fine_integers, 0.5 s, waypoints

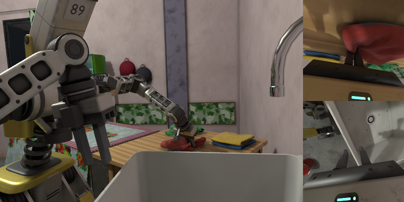R 361 -228 236, 14 10 -98, 99 1 15, 34. L 341 573 23, 18 52 -83, -93 37 3, 5. Base. Camera 654 -608 400, -40 91 -12, 91 40 -5
36066,-22776,23636,21675,22126,2718,3372,34060,57313,2298,-14660,21901,4771,498,0,0,0

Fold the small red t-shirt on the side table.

36092,-22707,23647,21671,22125,2702,3372,33782,57433,3651,-14781,21823,4689,168,-2,1,0
